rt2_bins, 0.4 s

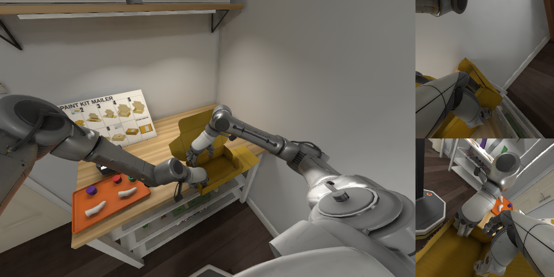R 541 -209 915, 8 -8 -99, -6 99 -8, 63, tips 12 11 134, 25 90 135, 7 91 136, -11 91 131. L 476 -154 825, 20 2 -98, 6 100 3, 3, tips 17 -39 132, 23 -60 134, 2 -57 133, -12 -55 132. Base. Camera 131 -38 1458, 66 -32 -68, -43 -90 0

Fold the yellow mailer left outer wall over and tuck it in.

0 128 137 126 126 133 128 100 128 128 128 128 128 128 128 128 128 128 128 128 128 128 128 128 128 128 255 127 128 128 128 128 128 128 127 130 128 130 127 128 128 128
